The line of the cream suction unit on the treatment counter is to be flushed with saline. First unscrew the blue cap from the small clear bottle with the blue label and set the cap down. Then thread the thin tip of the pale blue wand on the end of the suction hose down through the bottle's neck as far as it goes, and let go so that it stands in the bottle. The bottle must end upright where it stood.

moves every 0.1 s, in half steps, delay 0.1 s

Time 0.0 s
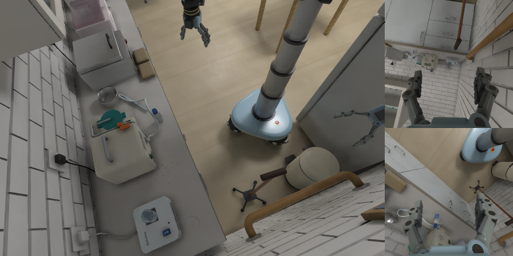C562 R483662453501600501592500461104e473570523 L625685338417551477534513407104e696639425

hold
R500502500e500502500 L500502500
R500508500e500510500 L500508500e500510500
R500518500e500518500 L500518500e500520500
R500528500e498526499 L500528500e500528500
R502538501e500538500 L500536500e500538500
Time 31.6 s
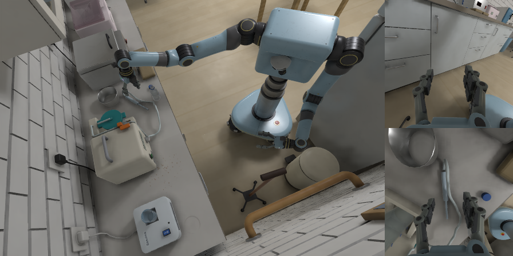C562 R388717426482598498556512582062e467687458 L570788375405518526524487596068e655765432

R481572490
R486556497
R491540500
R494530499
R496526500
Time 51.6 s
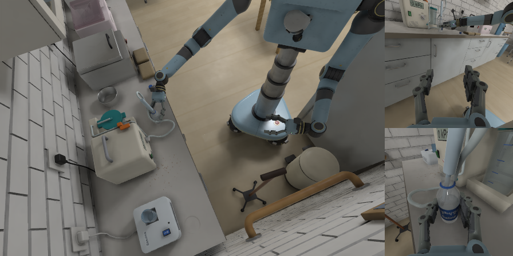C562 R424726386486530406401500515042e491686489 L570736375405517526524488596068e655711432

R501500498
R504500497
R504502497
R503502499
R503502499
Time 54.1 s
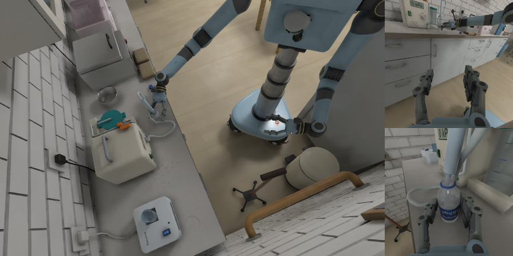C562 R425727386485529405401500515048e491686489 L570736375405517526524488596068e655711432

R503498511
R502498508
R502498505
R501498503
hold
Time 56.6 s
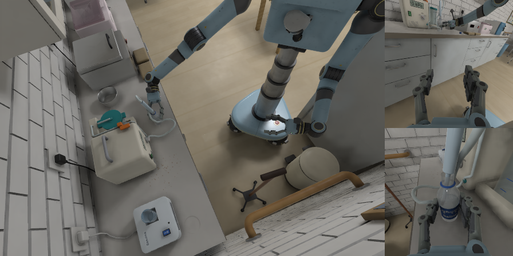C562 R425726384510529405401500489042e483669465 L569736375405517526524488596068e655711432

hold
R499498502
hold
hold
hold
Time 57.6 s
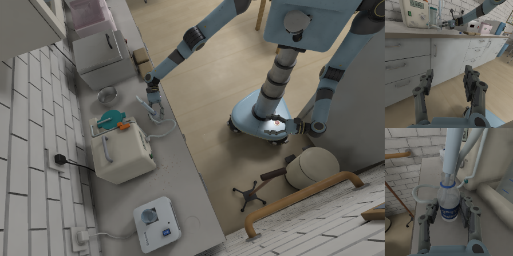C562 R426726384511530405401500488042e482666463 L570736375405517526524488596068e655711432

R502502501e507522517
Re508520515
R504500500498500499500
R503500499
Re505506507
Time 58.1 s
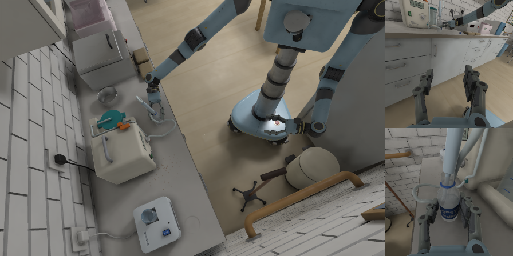C562 R426727384512529405401501488042e483670466 L570736375405517526524488596068e655711432

R500500500e506508510
Re503504506
Re501500503
Re501500503
Re502500501
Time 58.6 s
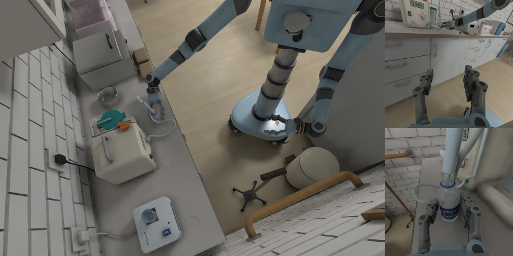C562 R426727384511529405401501488042e484672467 L570736375405517526524488596068e655711432

Re502498501
Re502498501
R500500500500500500510
hold
hold
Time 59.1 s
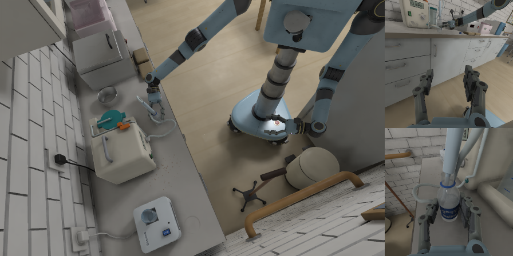C562 R426727384511529405401501488045e483671466 L570736375405517526524488596068e655711432

hold
hold
hold
R500498500
hold
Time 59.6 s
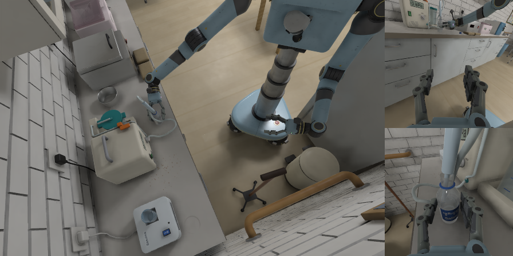C562 R426727384511529405401501488053e483671466 L570736375405517526524488596068e655711432

hold
hold
R500498504e503514515
R498498508502500501500e505520525
R499500511e504516522
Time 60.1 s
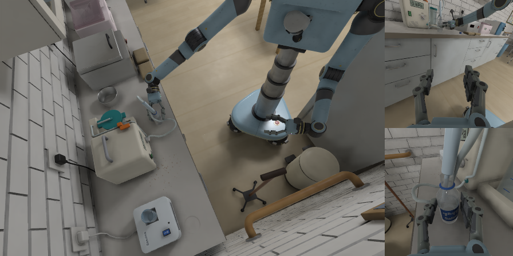C562 R426727385511529405401500488053e484672467 L570736375405517526524488596068e655711432

R499498511
R500500509
R500500509
hold
hold
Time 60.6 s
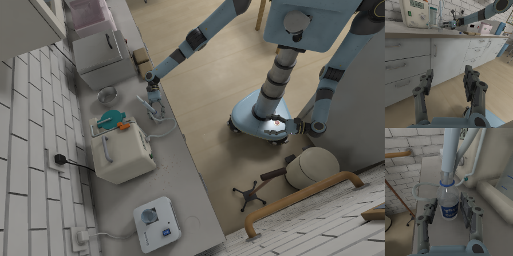C562 R425727387511530405401500488053e484675471 L570736375405517526524488596068e655711432

hold
hold
hold
hold
hold
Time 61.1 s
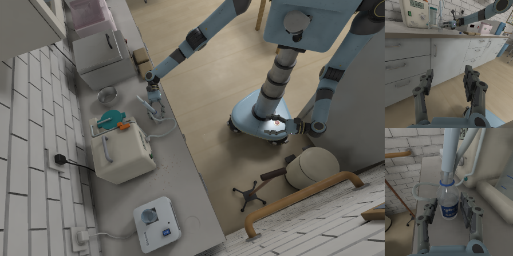C562 R425727387511530405401500488053e484675472 L570736375405517526524488596068e655711432

hold
hold
hold
hold
hold
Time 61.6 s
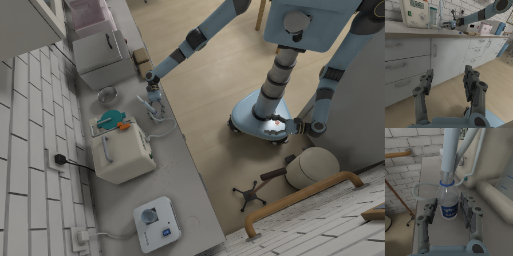C562 R425727387511530405401500488053e484675471 L570736375405517526524488596068e655711432

hold
hold
hold
hold
hold
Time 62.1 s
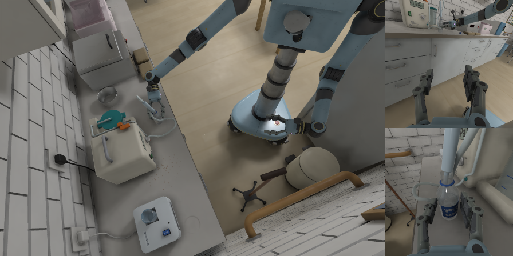C562 R425727387511530405401500488053e484675471 L570736375405517526524488596068e655711432

hold
R498496520500500500507
R496492541
R496490557500502500500
R500486559500504500530
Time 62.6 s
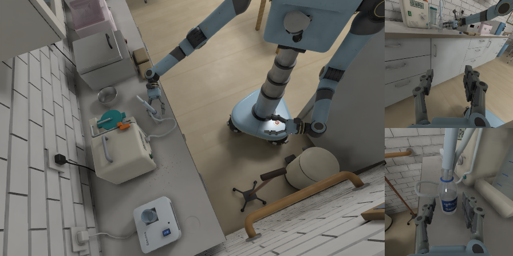C562 R425726393511530405401500489060e484677477 L570736375405517526524488596068e655711432

R509478559504508502500
R520468561506512501500
R529462564506516501500
R535456566504518500500
R533460556504516500500
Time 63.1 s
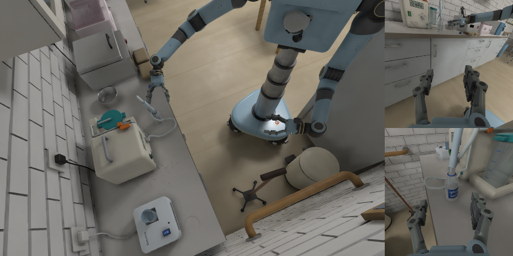C562 R428719410500534406400499500090e485676510 L570736375405517526524488596068e655711432

R527470542503512499500
R517482527503510499500
R508492515
hold
hold
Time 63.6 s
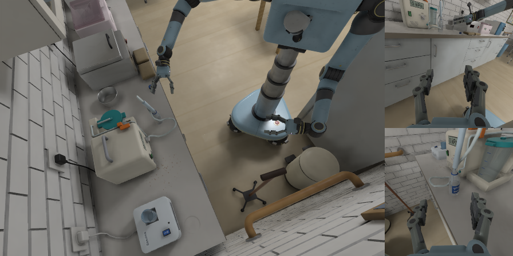C562 R433713419491538408400500510090e478651527 L570736375405517526524488596068e655711432

R500498500
hold
hold
hold
hold
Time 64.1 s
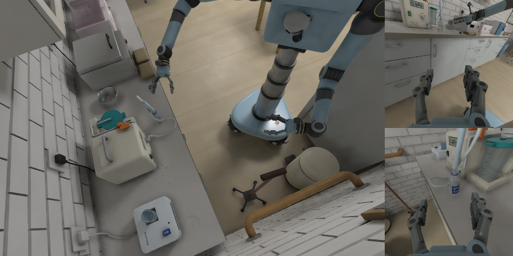C562 R433713419491537408400500510090e478651527 L570736375405517526524488596068e655711432

R500500500
hold
hold
hold
hold
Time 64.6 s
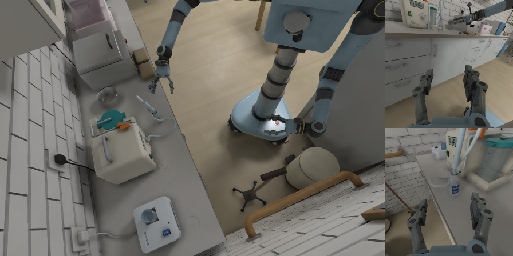C562 R433713419491537408400500510090e479652527 L570736375405517526524488596068e655711432

hold
hold
hold
hold
hold
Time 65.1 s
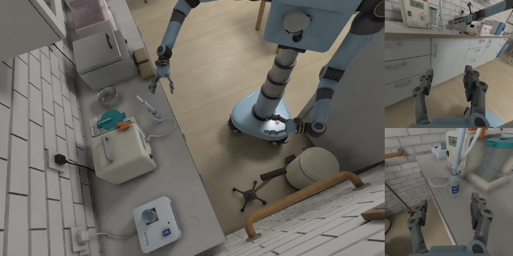C562 R433713419491537408400500510090e479652527 L570736375405517526524488596068e655711432

done
